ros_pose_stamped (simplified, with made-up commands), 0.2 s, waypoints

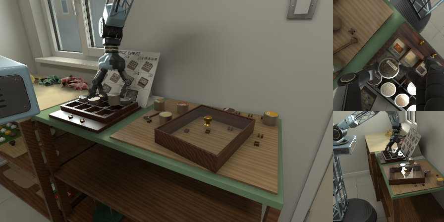R 560 263 110, -16 -15 -98, -79 61 4, 48, tips 0 -36 175, 30 99 175, 0 35 177, -30 95 176. Base. Camera 95 -456 381, 69 60 -40, 66 -76 0
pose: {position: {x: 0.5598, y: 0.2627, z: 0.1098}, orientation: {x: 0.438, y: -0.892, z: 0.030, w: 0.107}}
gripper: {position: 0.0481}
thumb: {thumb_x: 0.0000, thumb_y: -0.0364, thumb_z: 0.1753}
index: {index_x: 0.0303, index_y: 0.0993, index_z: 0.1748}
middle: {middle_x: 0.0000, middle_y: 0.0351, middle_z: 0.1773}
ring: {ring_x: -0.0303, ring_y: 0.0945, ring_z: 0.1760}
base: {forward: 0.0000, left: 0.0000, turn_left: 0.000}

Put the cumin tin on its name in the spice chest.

pose: {position: {x: 0.5605, y: 0.2623, z: 0.1061}, orientation: {x: 0.439, y: -0.892, z: 0.028, w: 0.104}}
gripper: {position: 0.0335}
thumb: {thumb_x: 0.0000, thumb_y: -0.0047, thumb_z: 0.1641}
index: {index_x: 0.0303, index_y: 0.0989, index_z: 0.1750}
middle: {middle_x: 0.0000, middle_y: -0.0120, middle_z: 0.1570}
ring: {ring_x: -0.0303, ring_y: 0.0947, ring_z: 0.1757}
base: {forward: -0.0001, left: 0.0000, turn_left: 0.000}
